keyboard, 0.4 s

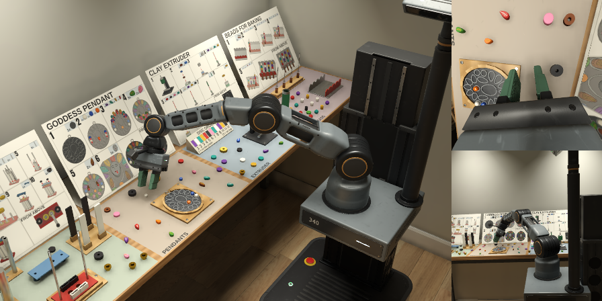R -250 1036 1351, -18 86 -48, -93 1 37, 28. Base. Camera 1879, 0 56 83, 100 0 0

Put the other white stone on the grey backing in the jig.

> a11 f17 w5 k3 e2 j1
